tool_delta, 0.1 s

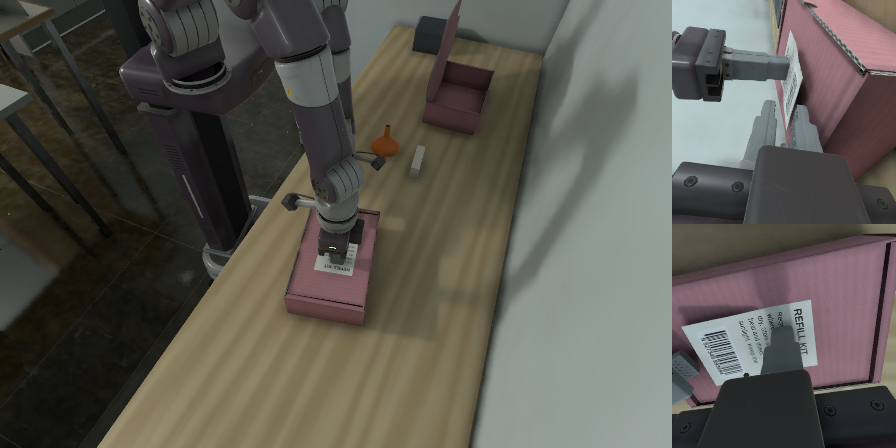R 6 632 392, 1 100 0, -20 0 -98, 0. L 19 620 497, 3 20 -98, 4 98 20, 18. Base. Camera 714, 0 80 60, 100 0 0

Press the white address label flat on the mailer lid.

R501499491500499500515 L491499462499501500513 B500500500
